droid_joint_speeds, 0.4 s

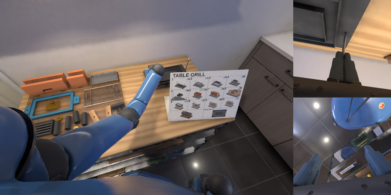R joints -1 -44 143 0 -99 1, 174 -214 846, 0 0 -100, 0 100 0, 94. L joints -13 39 62 -31 -69 46, 774 164 949, 61 35 -71, -50 87 0, 6. Torso joints 678. Base. Camera 100 17 1595, 57 14 -81, 24 -97 0

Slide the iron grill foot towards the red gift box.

[0.00, 0.00, 0.00, 0.00, 0.00, 0.00, 0.00, 0.00, -0.02, 0.03, 0.01, -0.01, -0.01, 1.00, 0.000, 0.000, 0.000, 0.000]
